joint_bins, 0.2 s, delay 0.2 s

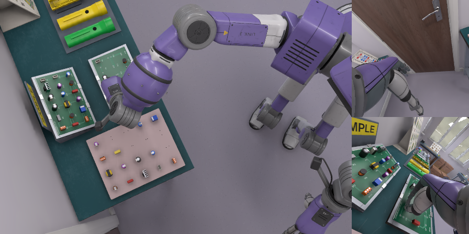R joints -22 123 20 71 90 -83 130, 456 -600 826, -2 -4 -100, -56 -82 4, 6, tips 15 31 124, 15 61 125, 7 44 64, -10 42 58. L joints 123 22 -59 113 60 -115 75, 502 19 1020, 0 0 -100, -100 0 0, 96, tips 15 12 123, 21 -106 124, 4 -106 125, -13 -107 122. Torso joints 300. Base. Camera 639 -280 2048, -18 -9 -98, -53 85 2

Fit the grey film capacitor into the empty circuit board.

129 127 127 129 127 128 128 0 128 128 128 128 128 128 128 128 128 128 128 128 128 128 128 128 128 128 128 255 128 128 128 128 128 128 128 128 128 128 128 128 128 128 128 128
